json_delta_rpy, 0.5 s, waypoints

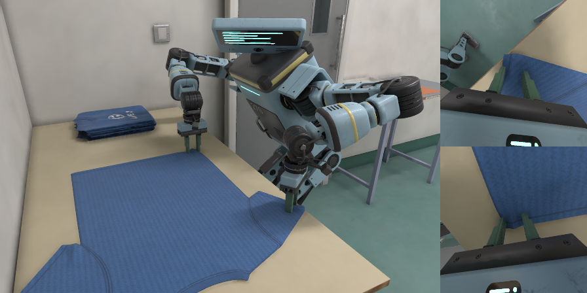R 444 12 15, 0 0 -100, 100 6 0, 35. L 303 506 15, 0 -1 -100, 79 61 0, 35. Base. Camera 817 1173 572, -36 -84 -41, -92 39 0

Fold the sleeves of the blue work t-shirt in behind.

{"right": {"position": {"x": 5.1, "y": 0.0, "z": -2.4}, "rotation": {"roll": 0.2, "pitch": 0.4, "yaw": 0.1}, "grip": 0.24}, "left": {"position": {"x": 4.6, "y": 3.9, "z": -3.1}, "rotation": {"roll": -0.2, "pitch": 0.0, "yaw": -0.1}, "grip": 0.24}}
